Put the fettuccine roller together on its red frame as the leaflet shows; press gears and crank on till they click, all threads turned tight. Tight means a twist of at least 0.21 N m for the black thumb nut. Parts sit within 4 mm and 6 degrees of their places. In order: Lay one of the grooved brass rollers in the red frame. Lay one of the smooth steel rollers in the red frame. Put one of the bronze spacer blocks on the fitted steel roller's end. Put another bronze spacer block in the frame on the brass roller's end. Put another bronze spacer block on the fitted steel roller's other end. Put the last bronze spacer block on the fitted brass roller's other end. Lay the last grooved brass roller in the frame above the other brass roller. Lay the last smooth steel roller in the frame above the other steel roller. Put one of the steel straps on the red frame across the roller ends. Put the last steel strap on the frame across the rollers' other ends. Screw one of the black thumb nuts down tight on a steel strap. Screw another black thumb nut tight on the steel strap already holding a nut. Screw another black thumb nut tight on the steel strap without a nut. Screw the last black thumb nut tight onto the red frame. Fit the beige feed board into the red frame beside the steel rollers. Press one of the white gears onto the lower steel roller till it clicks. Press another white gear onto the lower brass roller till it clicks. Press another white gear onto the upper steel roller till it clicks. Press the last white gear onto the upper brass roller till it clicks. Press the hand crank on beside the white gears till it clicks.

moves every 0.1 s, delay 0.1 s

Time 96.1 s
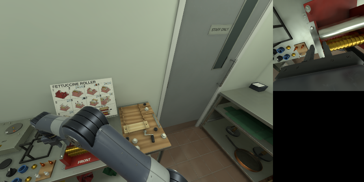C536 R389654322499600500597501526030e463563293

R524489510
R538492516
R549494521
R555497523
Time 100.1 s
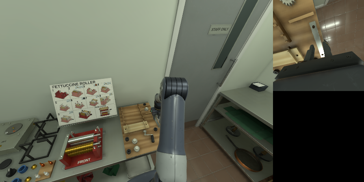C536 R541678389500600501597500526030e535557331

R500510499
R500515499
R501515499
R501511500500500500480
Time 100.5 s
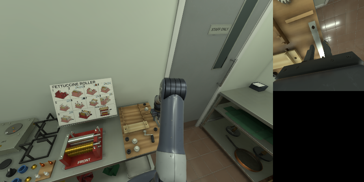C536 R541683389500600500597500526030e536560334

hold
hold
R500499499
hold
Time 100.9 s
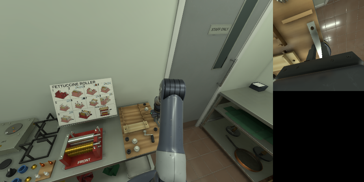C536 R541685389500600500597500526019e536561335

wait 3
R500495499
R500488499
R495482497
R488479493
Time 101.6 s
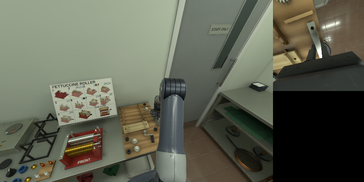C536 R540681389499600500597500526019e535559332

R477477487
R465476482
R456476478
R452477475
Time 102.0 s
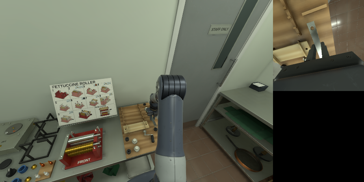C536 R526671382500600501597500526019e527550324

R449478473
R448479472
R447480472
R447481473
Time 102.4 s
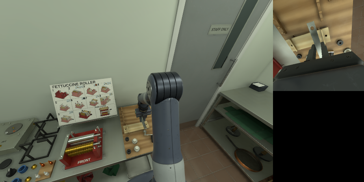C536 R503662370500600501597500526019e517543312

R447483473
R447483472
R447484473
R446484473
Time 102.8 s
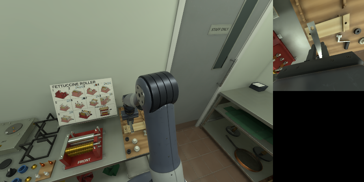C536 R480655358500600500597500526019e510539302

R445485472
R446486472
R446487473
R446488473
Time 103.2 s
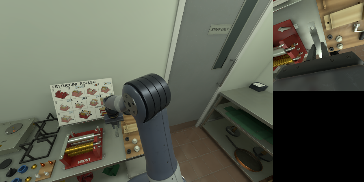C536 R457649346499600500597500526019e502539296

R448491474
R452494476
R459498479
R469501484
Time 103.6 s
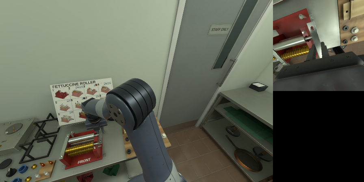C536 R436647335499600500597501526019e493541293

R481506490
R491510496
R498509499
hold
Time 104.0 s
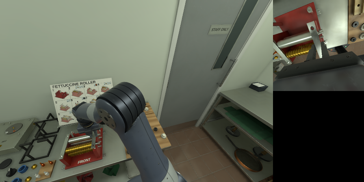C536 R430651333499600500597501526019e489544294

R501500499
hold
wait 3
R502498501
hold
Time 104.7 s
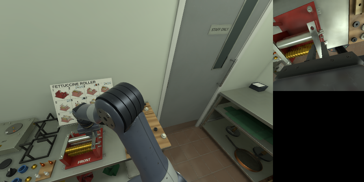C536 R431651333499600500597501526019e489544294

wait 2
R501500500
R502503500
R502504500501499500500
R502504500
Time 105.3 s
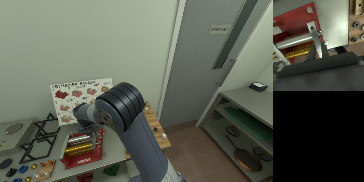C536 R431652333499600500597501526019e488544294

R501504499500500500500
R501505500
R501505500
R501504500
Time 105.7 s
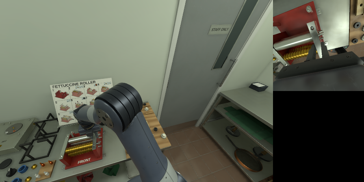C536 R431654333499600500596501526019e487545295

R501503499
R502504499
R502503500
R501501500
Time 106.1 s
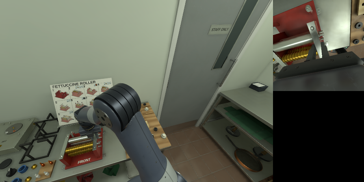C536 R431657333499600500596501526019e487545296

hold
hold
R501499500500500500510
R502499500500500500508
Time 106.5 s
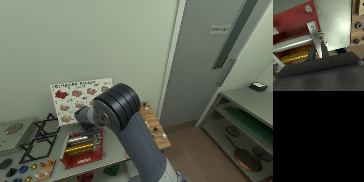C536 R431657333499600500596501526019e486546296

hold
R501498499
R501493499
R504487500
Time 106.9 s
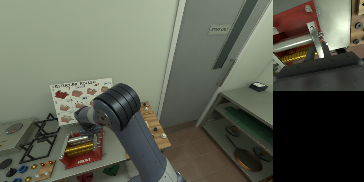C536 R431656333499600500596501526027e487545295

R511486503
R519489506500499500500
R530494509500498500500
R540497512500498500511
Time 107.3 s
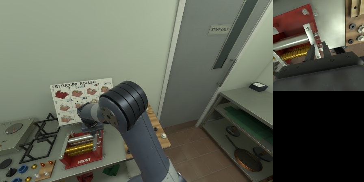C536 R439651335499600500596501528027e493542294

R550500515500498500500
R555503516500498500500
R558507517500498500500
R558508518500497500500
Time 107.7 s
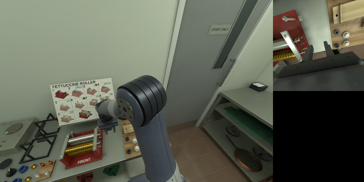C536 R461653343499600500595501531038e504538295

R557509517500497499500
R558510517500498499500
R557512517501498499500
R558512518501497500500
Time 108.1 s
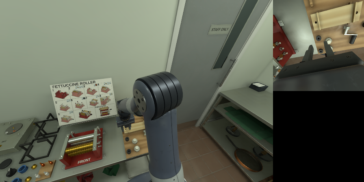C536 R486658351499600500594501534038e513537298

R557513518500497500500
R557514517500498499500
R556516517500498499500
R556517518500497499500
